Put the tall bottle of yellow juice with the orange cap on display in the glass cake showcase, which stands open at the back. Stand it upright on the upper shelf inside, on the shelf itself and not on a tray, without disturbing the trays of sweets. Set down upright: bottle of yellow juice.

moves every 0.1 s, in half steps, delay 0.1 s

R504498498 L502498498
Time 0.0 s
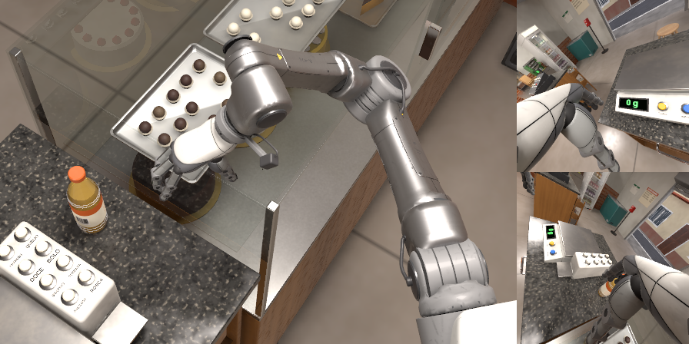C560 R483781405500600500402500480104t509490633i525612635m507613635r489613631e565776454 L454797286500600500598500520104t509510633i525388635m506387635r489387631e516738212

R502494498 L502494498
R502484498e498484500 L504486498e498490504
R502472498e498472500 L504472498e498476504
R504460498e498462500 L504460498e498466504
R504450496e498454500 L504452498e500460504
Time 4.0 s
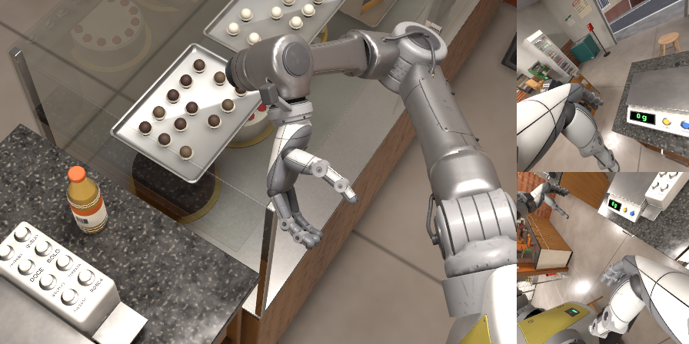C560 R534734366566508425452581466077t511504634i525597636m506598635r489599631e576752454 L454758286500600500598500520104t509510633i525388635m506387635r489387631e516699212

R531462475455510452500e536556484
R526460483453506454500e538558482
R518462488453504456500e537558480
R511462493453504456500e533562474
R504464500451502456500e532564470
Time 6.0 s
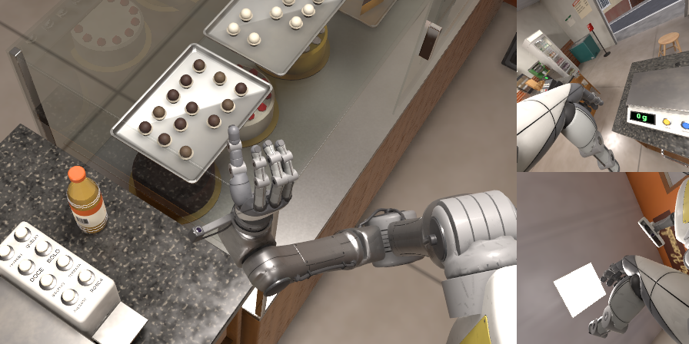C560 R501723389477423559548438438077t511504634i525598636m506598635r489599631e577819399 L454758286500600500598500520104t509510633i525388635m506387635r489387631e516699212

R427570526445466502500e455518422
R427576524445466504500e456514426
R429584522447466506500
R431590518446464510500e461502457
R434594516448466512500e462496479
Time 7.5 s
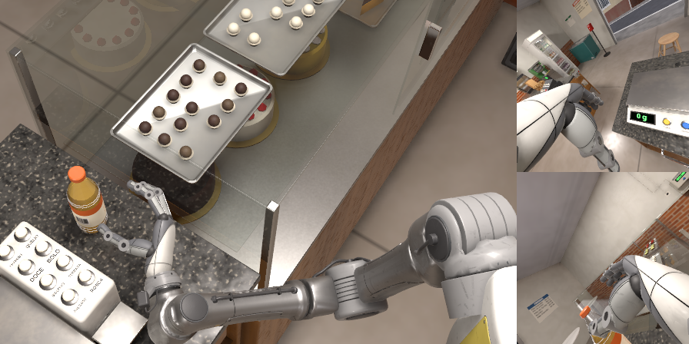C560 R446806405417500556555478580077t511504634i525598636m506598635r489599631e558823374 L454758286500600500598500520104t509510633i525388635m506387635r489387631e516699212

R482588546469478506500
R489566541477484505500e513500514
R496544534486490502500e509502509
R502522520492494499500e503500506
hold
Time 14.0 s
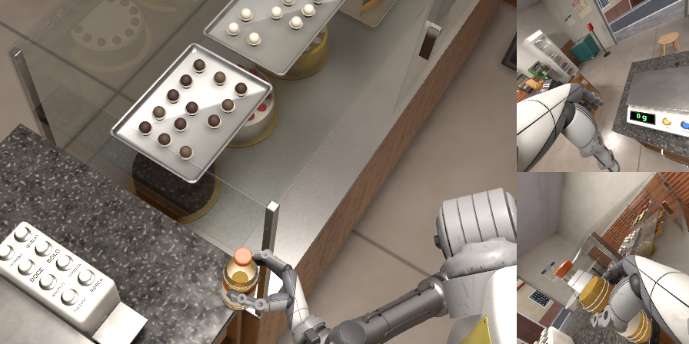C560 R506822379404508527527500596056t513514634i524585635m506586635r489587631e619818385 L454758286500600500598500520104t509510633i525388635m506387635r489387631e516699212

R604508526500504500500t503547485e584450520
R598510544500508500500t503547485e576448521
R588512559502510502500t502547485e563448528
R576514573502510502500t502547485
R556516587500504500500t502547485
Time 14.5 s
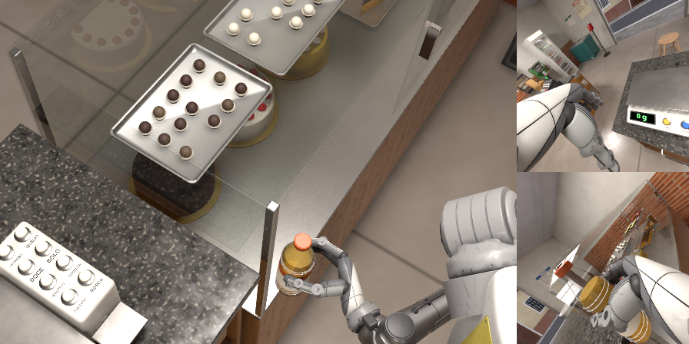C560 R529825389405508531531500595056t513514634i524585635m506587635r489588631e641804391 L454758286500600500598500520104t509510633i525388635m506387635r489387631e516699212

R537518597500498500500t502547485
R508516604500492500500t502547485
R482514603500488498500t502547485
R459510596500490498500t502547485e460470580
R443504588500492498500t502547485e447482570 L502498496
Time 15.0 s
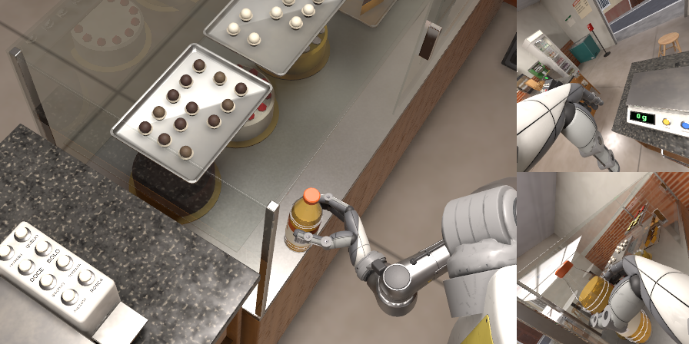C560 R534830418404507525525500597056t513514634i524586635m506587635r489588631e645790410 L454758286500600500598500520104t509510633i525388635m506387635r489387631e516699212

R432500581t502547485e441494557
R427496574t502547485e438502549
R424496568500500500500t502547485i499473494e435506543
R426496562t502547485
R437500553t502547485
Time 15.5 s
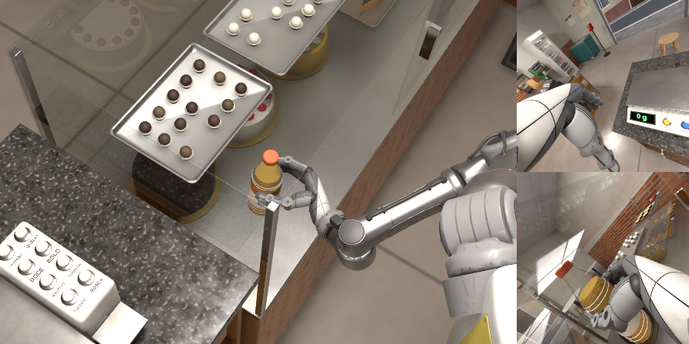C560 R514832439403507522522500598056t513514634i525585635m506587635r489588631e630788425 L454758286500600500598500520104t509510633i525388635m506387635r489387631e516699212

R449504542t501547485
R462508532t501547485
R471512521t501547485
R480516514t501547485
R489516507t501548485
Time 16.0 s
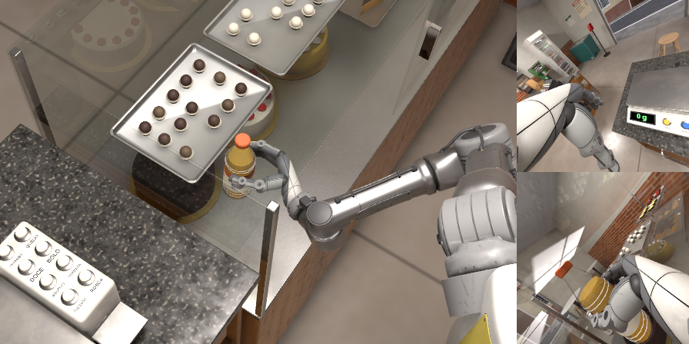C560 R501835449403507522522500597056t513514634i525585635m506586635r489588631e618791429 L454758286500600500598500520104t509510633i525388635m506387635r489387631e516699212

R496514504t501548485
R502512500t501548485
R502506498t501548485
Rt501547485
Rt501547485
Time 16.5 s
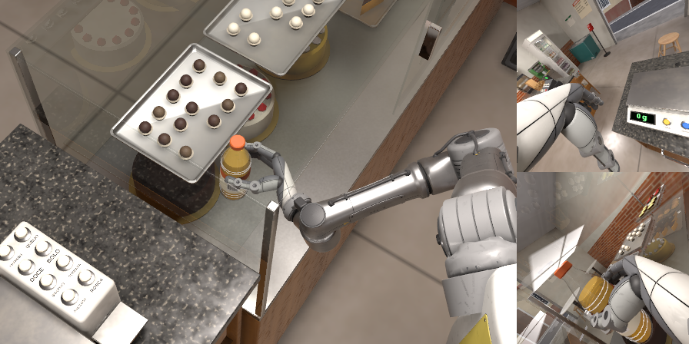C560 R500838450403507522523500597056t513514634i525585635m507587635r489588631e615793428 L454758286500600500598500520104t509510633i525388635m506387635r489387631e516699212

Rt501547485
R504500498t500537491i498480497m500488498r500495499
Rt500513498i499493499m500496499r500498500
Rt500499500i500501500m499500500r500501500
Rm500501500
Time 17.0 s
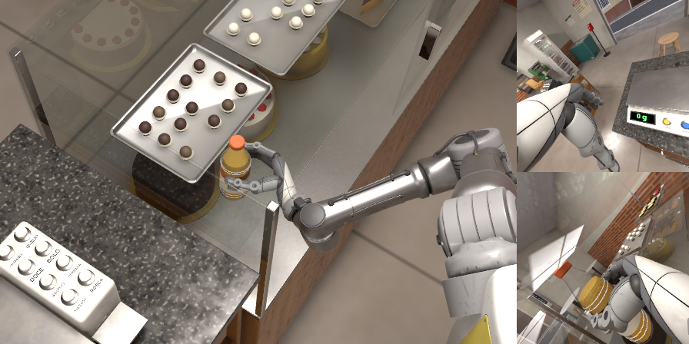C560 R500839450403507523523500597058t512513634i525586635m507587635r489588631e615793428 L454758286500600500598500520104t509510633i525388635m506387635r489387631e516699212

Rr500501500
Rt500501500i500501500m500501500r500501500
Rt500498500i500502500m500503500r500503500
Rt499494500i500506500m500507500r500506500
Rt499493500i499510500m500510500r500509500
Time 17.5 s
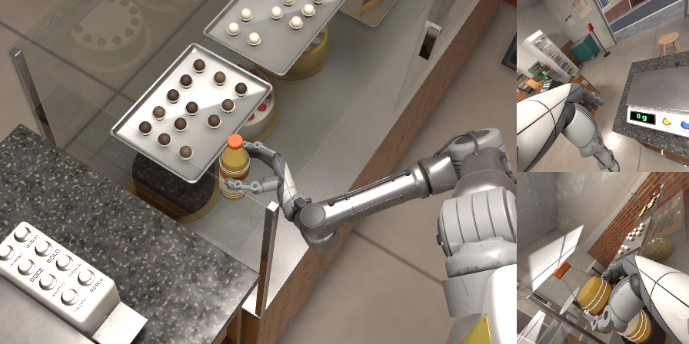C560 R500839450403508523523500597064t512510634i526590635m507591636r489591631e615793428 L454758286500600500598500520104t509510633i525388635m506387635r489387631e516699212

Rt499493500i499511500m500510500r500510500
Rt499493500i499509500m500509500r499510500
Rm500505500
R504498498t500498500i500501500m500501500r500502500
R521496494i500498500m500499500r500499500
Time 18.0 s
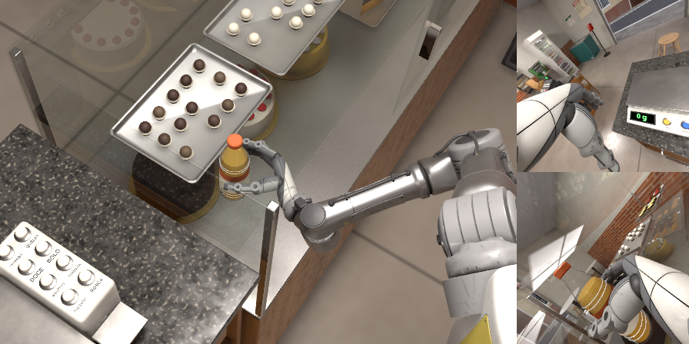C560 R500839450403507523523500597088t510500634i525603636m507604636r488605632e615793428 L454758286500600500598500520104t509510633i525388635m506387635r489387631e516699212

R542496489m500498500r500498500e526486501
R567494482r500497500
R585492478t500497500i500503500m500502500r500502500
R600490473500504500500t499494500i500507500m500506500r500506500
R604488472500508500500
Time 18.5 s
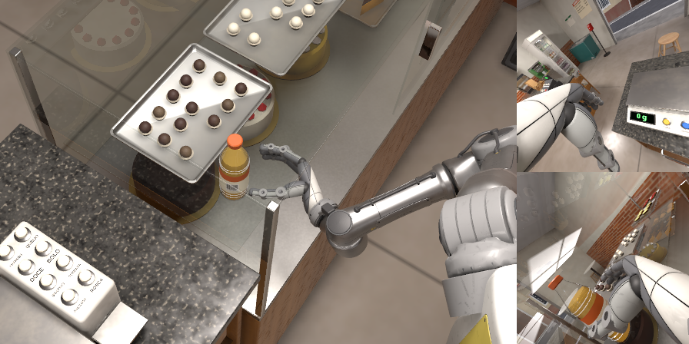C560 R516838446403508523523500597090t510498634i525604636m507604636r489605632e626789427 L454758286500600500598500520104t509510633i525388635m506387635r489387631e516699212

R600486471500510502500e566478471
R590486472502510502500e558478473
R571490478502508502500
R550494486
R527496491500502502500
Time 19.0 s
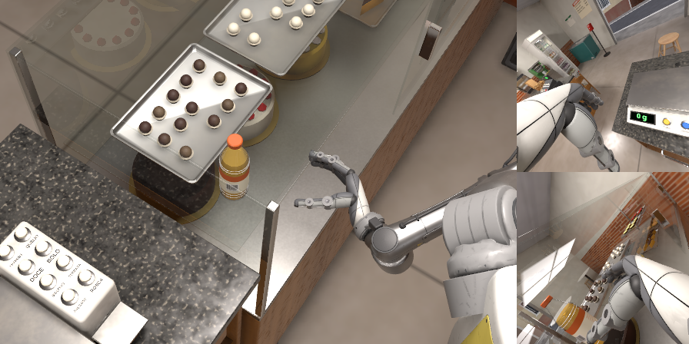C560 R539835440405508531531500595098t509494634i525608636m507608636r489609632e643782419 L454758286500600500598500520104t509510633i525388635m506387635r489387631e516699212

hold
hold
hold
hold
hold
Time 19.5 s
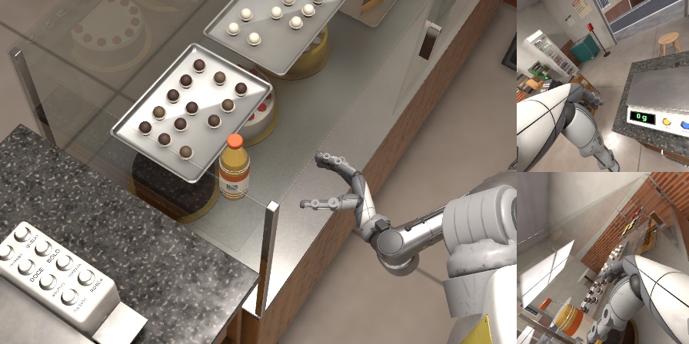C560 R541835439405508531531500595098t509494634i525608636m507608636r489609632e646781418 L454758286500600500598500520104t509510633i525388635m506387635r489387631e516699212

hold
hold
hold
hold
hold
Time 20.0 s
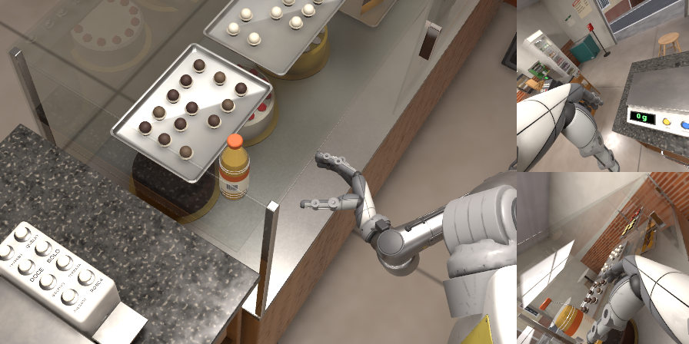C560 R541835439405508531531500595098t509494634i525608636m507608636r489609632e646781418 L454758286500600500598500520104t509510633i525388635m506387635r489387631e516699212

hold
hold
hold
hold
hold
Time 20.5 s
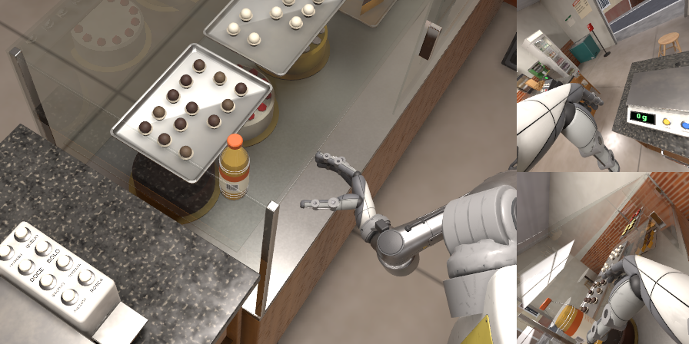C560 R541835439405508531531500595098t509494634i525608636m507608636r489609632e646781418 L454758286500600500598500520104t509510633i525388635m506387635r489387631e516699212

hold
hold
hold
hold
hold
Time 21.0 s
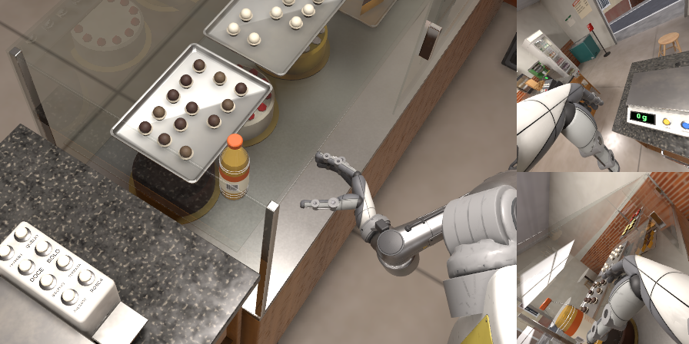C560 R541835439405508531531500595098t509494634i525608636m507608636r489609632e646781418 L454758286500600500598500520104t509510633i525388635m506387635r489387631e516699212

done
